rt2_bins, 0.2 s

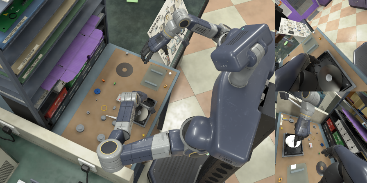R 393 -197 1106, 0 0 -100, 64 76 0, 96, tips 15 -12 123, 21 106 124, 4 106 125, -13 107 122, -28 104 102. L 376 19 953, 3 14 -99, 5 99 14, 70, tips 15 11 123, 15 -104 124, 6 -44 74, -10 -40 69, -22 -39 61. Base. Camera 129 654 2359, 18 -45 -88, -91 -42 3

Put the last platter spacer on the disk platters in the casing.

0 129 117 128 128 128 128 0 128 128 128 128 128 128 128 128 128 128 128 128 128 128 128 136 130 128 128 128 123 126 128 119 127 128 138 126 128 128 128 128 128 128 128 128 128 128 128 128
